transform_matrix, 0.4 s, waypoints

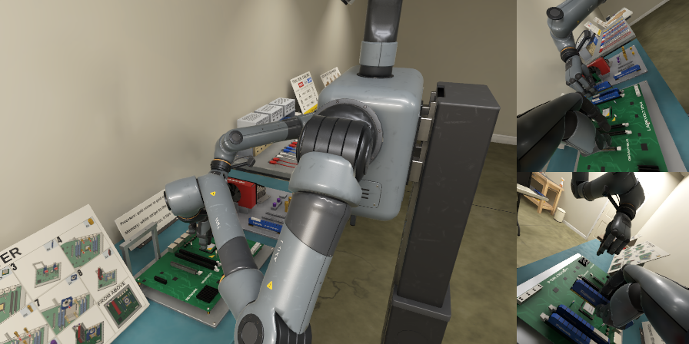R 469 -68 111, -6 17 -98, 1 99 17, 0, tips 17 39 122, 24 57 125, 6 56 124, -14 43 56. L 409 93 135, -1 1 -100, -39 92 1, 0, tips 16 -36 124, 24 -57 125, 6 -44 75, -13 -40 67. Base. Camera -33 741 702, 37 -83 -43, -91 -41 0
right matrix: -0.998 0.008 -0.064 0.469 -0.003 0.985 0.171 -0.068 0.065 0.171 -0.983 0.111; gripper: 0.000; thumb: 0.017 0.039 0.122; index: 0.024 0.057 0.125; middle: 0.006 0.056 0.124; ring: -0.014 0.043 0.056
left matrix: -0.921 -0.389 -0.006 0.409 -0.389 0.921 0.008 0.093 0.003 0.010 -1.000 0.135; gripper: 0.000; thumb: 0.016 -0.036 0.124; index: 0.024 -0.057 0.125; middle: 0.006 -0.044 0.075; ring: -0.013 -0.040 0.067
base: 0.000 0.000 0.000

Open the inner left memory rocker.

right matrix: -0.998 0.009 -0.067 0.470 -0.002 0.986 0.169 -0.067 0.068 0.168 -0.983 0.110; thumb: 0.020 0.061 0.113; index: 0.023 0.043 0.119; middle: 0.006 0.045 0.119
left matrix: -0.933 -0.359 -0.007 0.401 -0.359 0.933 0.001 0.061 0.006 0.003 -1.000 0.118; index: 0.024 -0.057 0.126; middle: 0.006 -0.044 0.076
